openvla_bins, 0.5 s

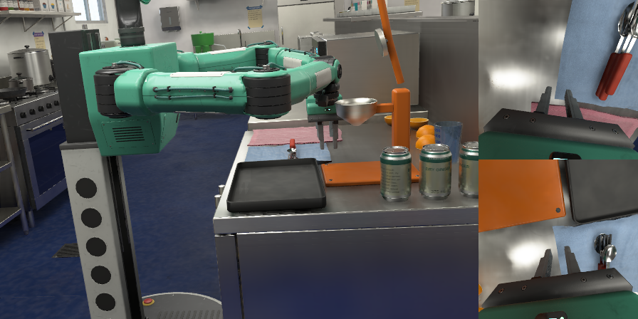R 258 -43 1436, 9 96 27, -99 6 11, 26. L 276 -85 1598, 8 96 26, -99 5 12, 28. Base. Camera 408, -8 -96 -26

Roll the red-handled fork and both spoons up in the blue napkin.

126 138 131 128 128 128 60 126 136 130 128 128 128 64 128 128 128
